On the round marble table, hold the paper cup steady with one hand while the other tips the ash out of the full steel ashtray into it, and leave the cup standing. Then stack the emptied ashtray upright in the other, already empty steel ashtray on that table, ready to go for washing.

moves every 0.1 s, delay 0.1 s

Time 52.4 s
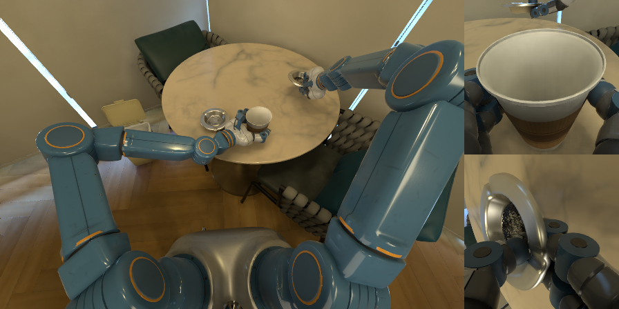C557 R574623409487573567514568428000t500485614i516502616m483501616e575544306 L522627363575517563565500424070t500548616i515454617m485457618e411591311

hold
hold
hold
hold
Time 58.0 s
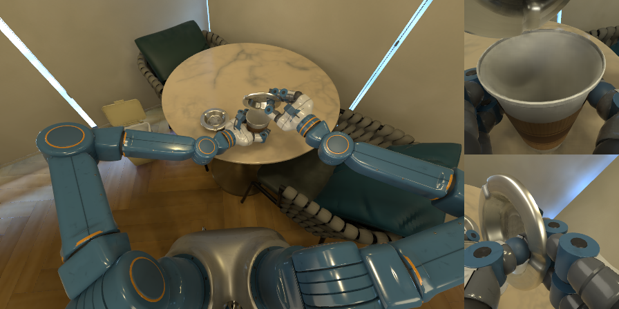C557 R533595362442495581565436542000t500485614i516501616m483501616e625589270 L522627363575518563565500424068t500547615i515455617m485458617e411591311

hold
hold
hold
hold
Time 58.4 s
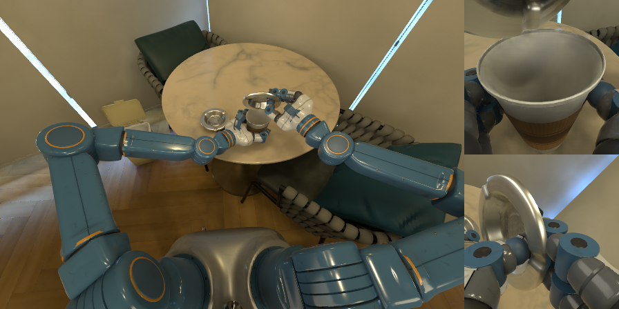C557 R533595362442495581565436542000t500485614i516501616m483501616e625589270 L522627363575518563565500424068t500547615i515455617m485458617e411591311

hold
R500497503496500500500 Lt500498500i500501500m500501500
R501495506491500500500 Lt500499500i500501500m500501500
R501493509486500501500 Lt500501500i500499500m500499500
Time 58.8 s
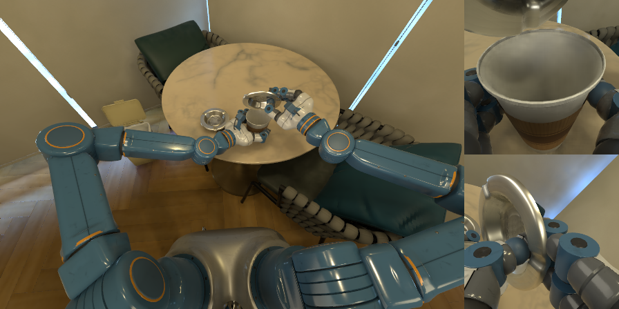C557 R533595363442499581564438545000t500485614i516501616m483501616e625586270 L522627363575518563565500424068t500547615i515455617m485457617e410591311

R501492512482500502500 Lt500502500i500498500m500498500
R501490514480500502500 Lt500503500i500497500m500497500
R501489514479500502500 L499499500t500503500i500497500m500497500
R500490514478500502500 L497499498t500508500i500492500m500490500
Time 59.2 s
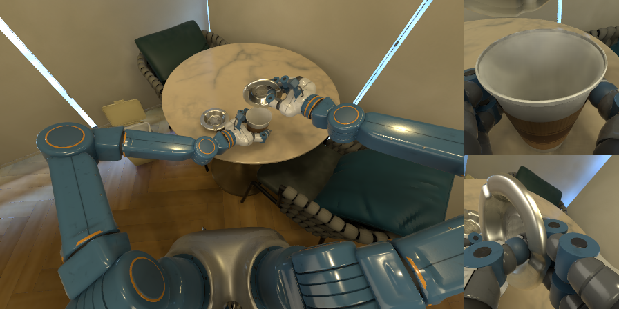C557 R534590369442523578566457562000t500485614i516501616m483501616e615558271 L522627363575517563565500424074t500550615i515453617m485455617e411591311

R497492514478499502500 L494498495t500512500i500488500m500486500
R491494512477499503500 L489497491t500514500i500485500m500485500
R486496511477499503500 L485496487m500487500
R481500510477500503500 L478493483500501500500t500506500
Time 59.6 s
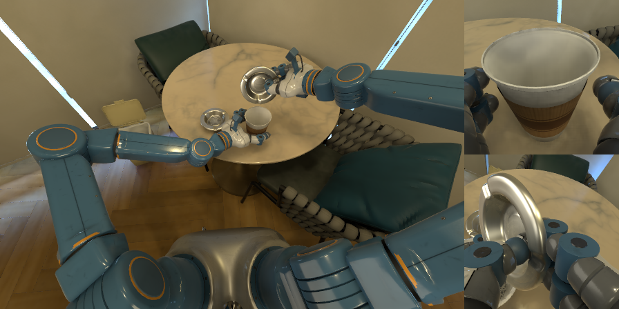C557 R530588375439546565566484574000t500485614i516501616m483501616e598538275 L517626359575517564565500424100t500563616i515440618m485441618e406589307

R478504509476500503500 L473490481499502501500
R477507508476500503500 L469484481498503503500
R477512508476501502500 L465478482498504504500
R477517508476502500500 L461472483497505505500
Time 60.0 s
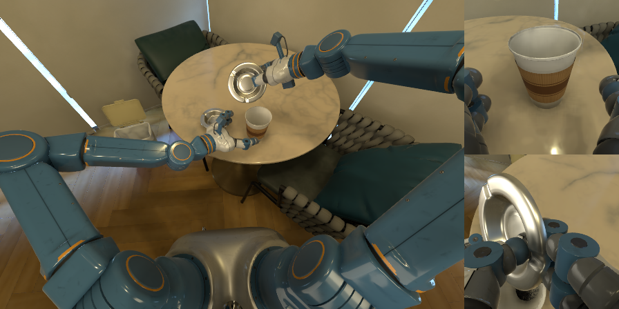C557 R521591378437561547566511574000t500485614i516501616m483501616e586533283 L506620352577521561562500422106t500565616i515437617m485437618e397582298

R475521508476503499500 L458469483496506506500
R475524508476503498500 L458468483496506507500
R476527509476504498500e477521539 L458468483496507507500
R477530509477504497500 L457468483496507506500
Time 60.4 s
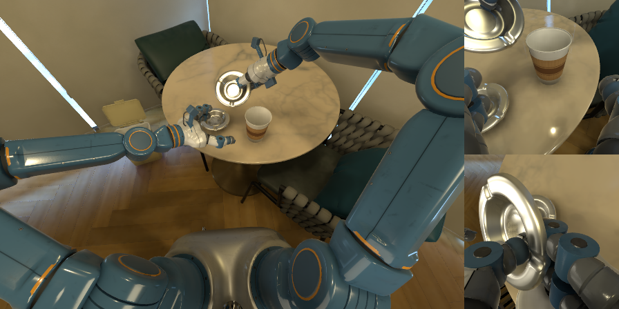C557 R511600382439576524569535563000t500485614i516501616m483501616e575537299 L487607344579532553555501417106t500565616i515437617m485437618e387566275

R478532508478504496500 L457468483496506506500
R479531507480504496500 L459469484496506506500
R482529506483504496500 L463471486496506505500
R486524505487503497500 L470476489497505504500
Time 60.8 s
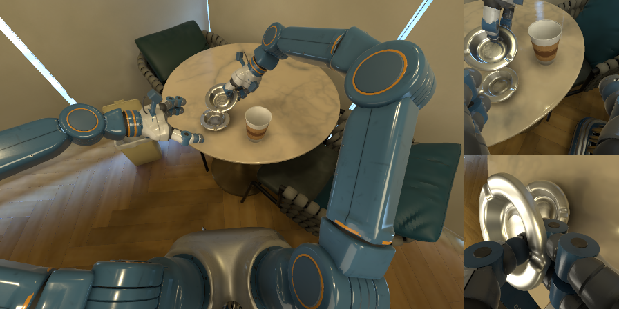C557 R501616386446584500576549543000t500485614i516501616m483501616e560552317 L467593336579544542547500412106t500565616i515437617m485437618e383559248

R490518504491502497500 L478482492498504503500
R495509502495502498500 L488489496
R498502500
hold
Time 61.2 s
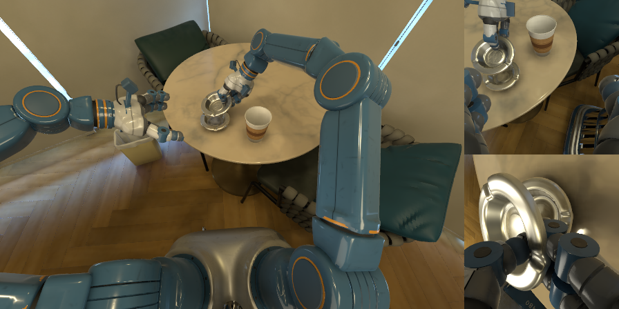C557 R498621387448585493578551536000t500485614i516501616m483501616e555557321 L461588334579547539544500410106t500565616i515437617m485437618e383558244

hold
hold
hold
hold
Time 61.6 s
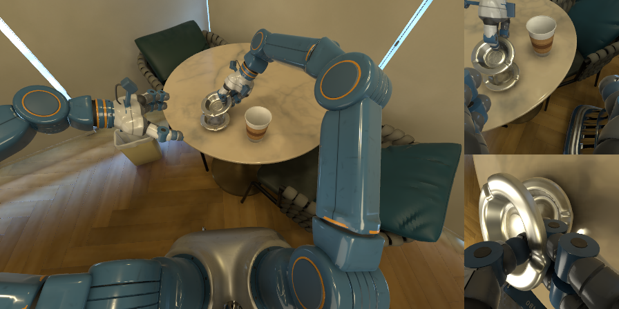C557 R498621387448585493578551536000t500485614i516501616m483501616e555557321 L461588334580547539544500410106t500565616i515437617m485437618e383559244

L500500499
hold
hold
hold
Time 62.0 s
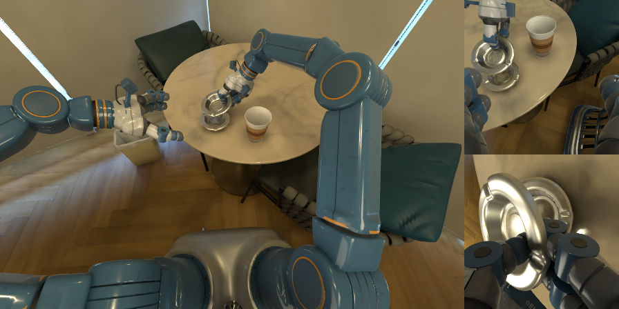C557 R498621387448585493578551536000t500485614i516501616m483501616e555557321 L461588334580547539544500410106t500565616i515437617m485437618e383559244

hold
hold
hold
hold
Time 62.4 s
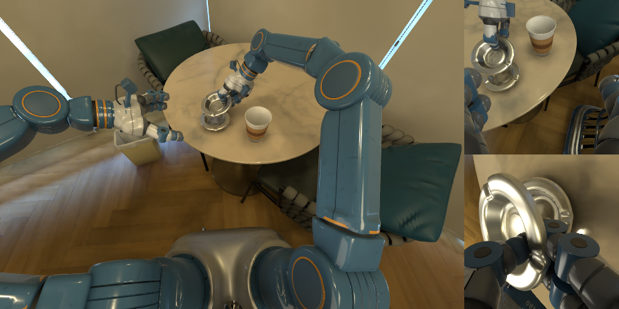C557 R498621387448585493578551536000t500485614i516501616m483501616e555557321 L461588334580547539544500410106t500565616i515437617m485437618e383559244

hold
hold
hold
hold
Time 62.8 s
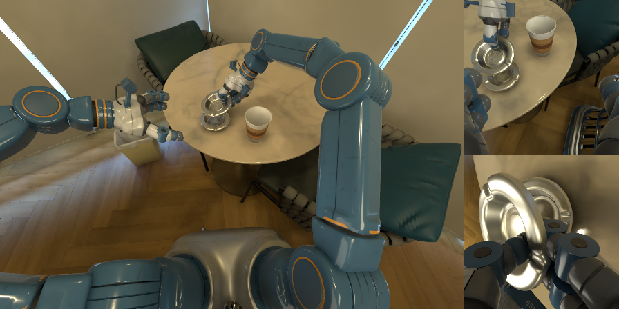C557 R498621387448585493578551536000t500485614i516501616m483501616e555557321 L461588334580547539544500410106t500565616i515437617m485437618e383559244

hold
hold
hold
hold
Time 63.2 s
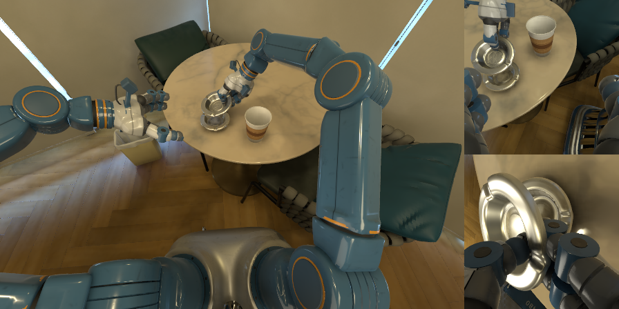C557 R498621387448585493578551536000t500485614i516501616m483501616e555557321 L461588334580547539544500410106t500565616i515437617m485437618e383559244

hold
hold
hold
hold
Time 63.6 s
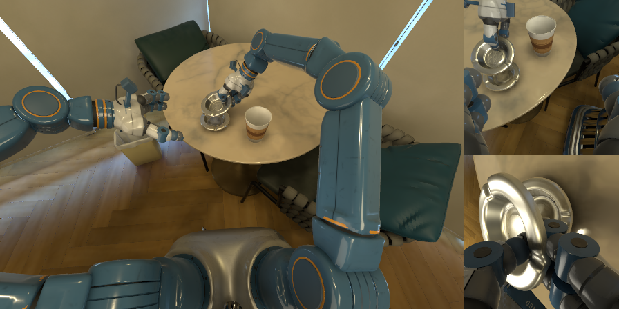C557 R498621387448585493578551536000t500485614i516501616m483501616e555557321 L461588334580547539544500410106t500565616i515437617m485437618e383559244

hold
hold
hold
hold
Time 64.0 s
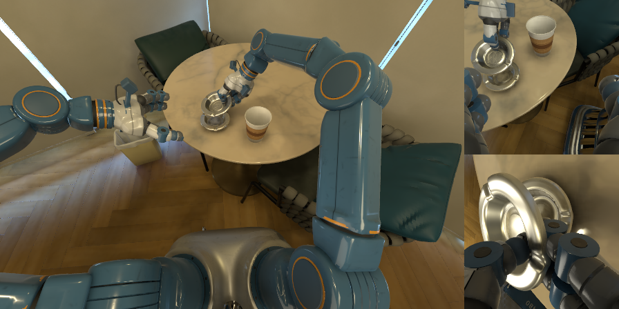C557 R498621387448585493578551536000t500485614i516501616m483501616e555557321 L461588334580547539544500410106t500565616i515437617m485437618e383559244

hold
hold
hold
hold
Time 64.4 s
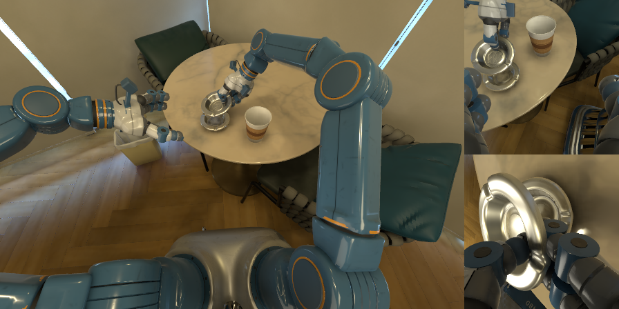C557 R498621387448585493578551536000t500485614i516501616m483501616e555557321 L461588334580547539544500410106t500565616i515437617m485437618e383559244

hold
hold
hold
hold
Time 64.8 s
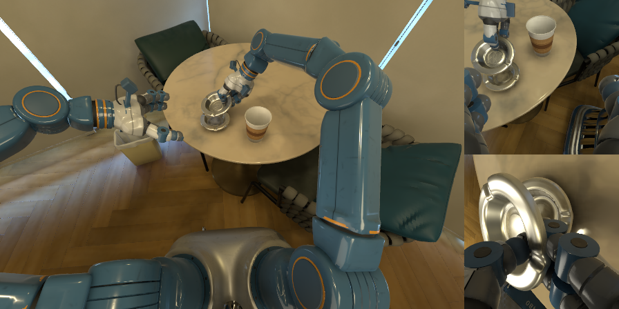C557 R498621387448585493578551536000t500485614i516501616m483501616e555557321 L461588334580547539544500410106t500565616i515437617m485437618e383559244

hold
hold
hold
hold
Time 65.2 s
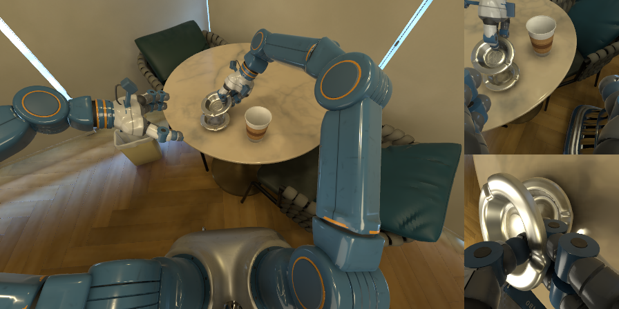C557 R498621387448585493578551536000t500485614i516501616m483501616e555557321 L461588334580547539544500410106t500565616i515437617m485437618e383559244

hold
hold
hold
hold
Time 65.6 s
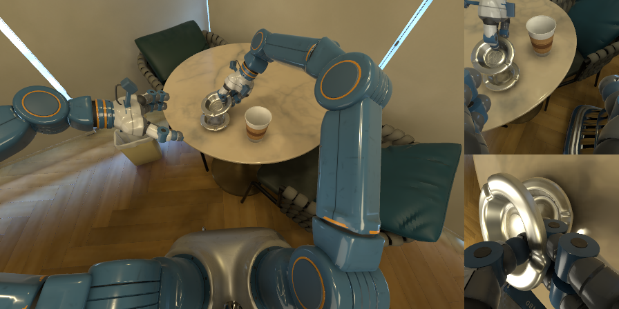C557 R498621387448585493578551536000t500485614i516501616m483501616e555557321 L461588334580547539544500410106t500565616i515437617m485437618e383559244

hold
hold
hold
hold
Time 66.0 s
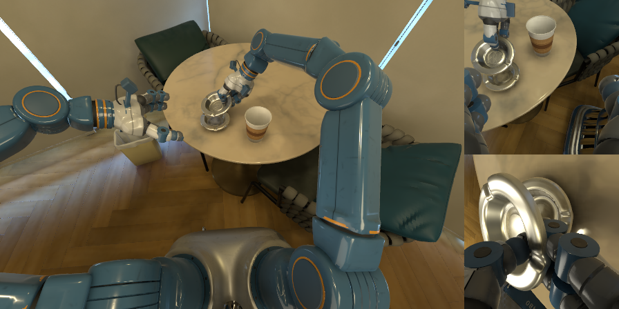C557 R498621387448585493578551536000t500485614i516501616m483501616e555557321 L461588334580547539544500410106t500565616i515437617m485437618e383559244

hold
hold
hold
hold
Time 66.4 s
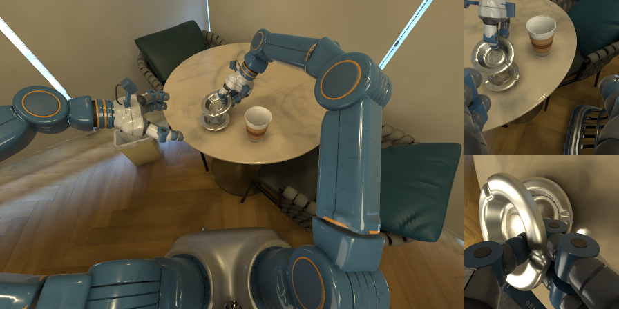C557 R498621387448585493578551536000t500485614i516501616m483501616e555557321 L461588334580547539544500410106t500565616i515437617m485437618e383559244

hold
hold
hold
hold
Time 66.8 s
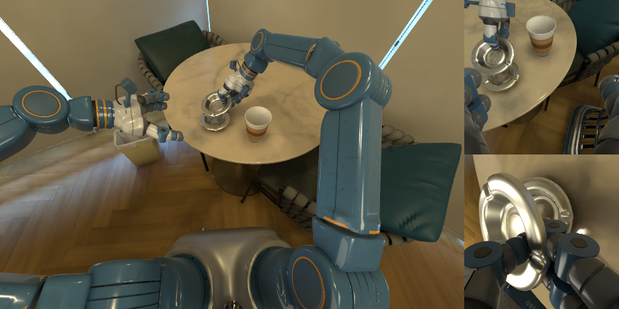C557 R498621387448585493578551536000t500485614i516501616m483501616e555557321 L461588334580547539544500410106t500565616i515437617m485437618e383559244

hold
hold
hold
hold
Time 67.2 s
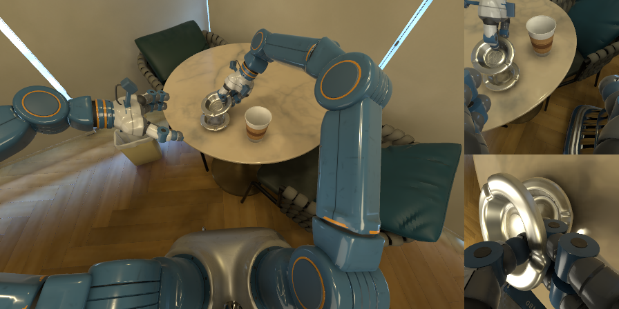C557 R498621387448585493578551536000t500485614i516501616m483501616e555557321 L461588334580547539544500410106t500565616i515437617m485437618e383559244

hold
hold
hold
hold
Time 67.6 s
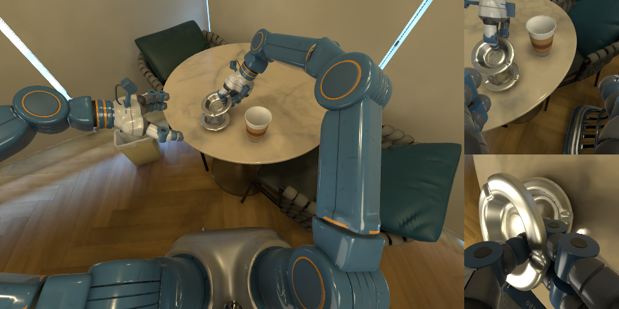C557 R498621387448585493578551536000t500485614i516501616m483501616e555557321 L461588334580547539544500410106t500565616i515437617m485437618e383559244

hold
hold
hold
hold
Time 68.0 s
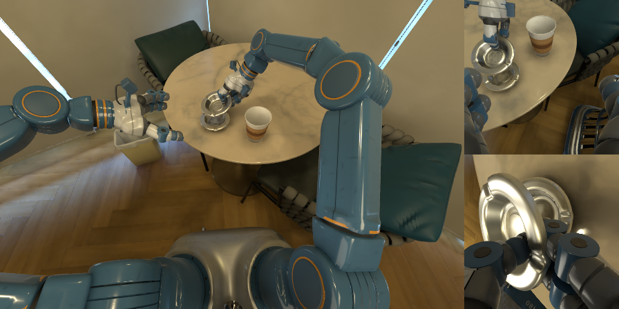C557 R498621387448585493578551536000t500485614i516501616m483501616e555557321 L461588334580547539544500410106t500565616i515437617m485437618e383559244

hold
hold
hold
hold
hold
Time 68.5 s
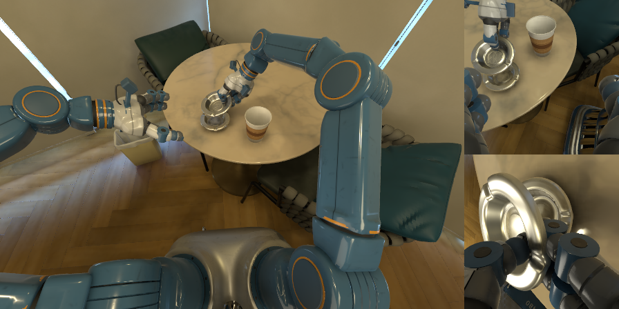C557 R498621387448585493578551536000t500485614i516501616m483501616e555557321 L461588334580547539544500410106t500565616i515437617m485437618e383559244

hold
hold
hold
R499504499
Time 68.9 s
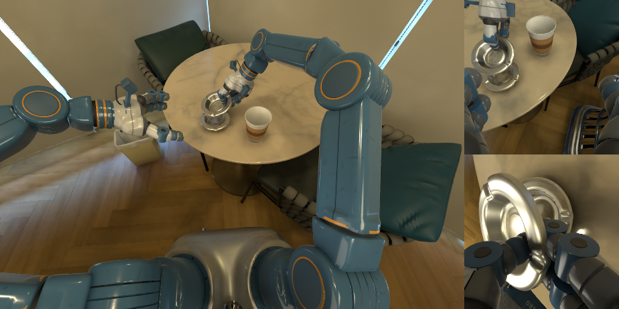C557 R498621387448585493578551536000t500485614i516501616m483501616e555557321 L461588334580547539544500410106t500565616i515437617m485437618e383559244

R497510498500501500500
R495515498500502499500
R494517497500502499500
R494517497500502499500
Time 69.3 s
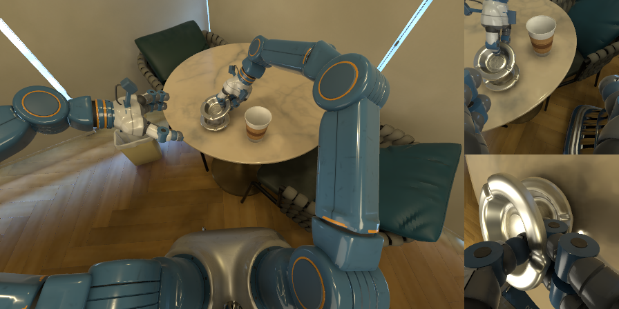C557 R496626387449586494579550535000t500485614i516501616m483501616e554557322 L461588334580547539544500410106t500565616i515437617m485437618e383559244

R495516498500502499500
R497513499
R498511499
R500507499
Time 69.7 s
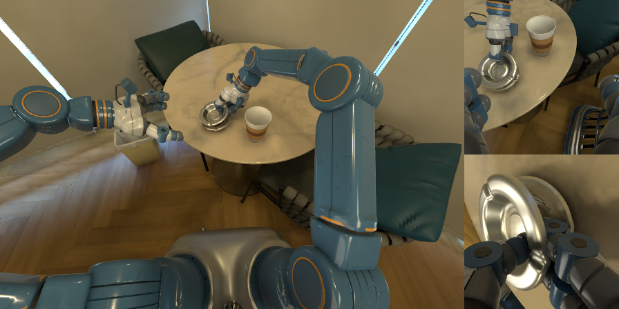C557 R494633386449586495581549533000t500485614i516501616m483501616e553559323 L461588334580547539544500410106t500565616i515437617m485437618e383559244

R500504499
hold
R500500500
hold
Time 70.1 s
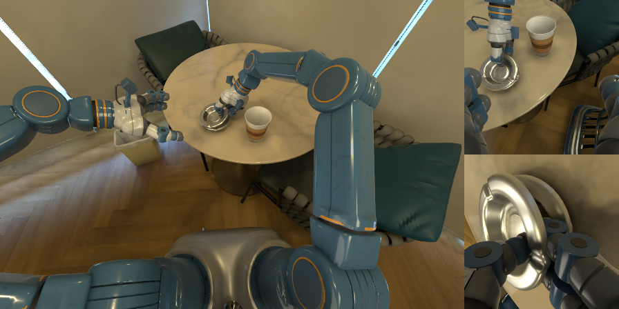C557 R494634386449586495581549533000t500485614i516501616m483501616e553560323 L461588334580547539544500410106t500565616i515437617m485437618e383559244

hold
hold
R501499500
Rt500506496i499499498m502497497
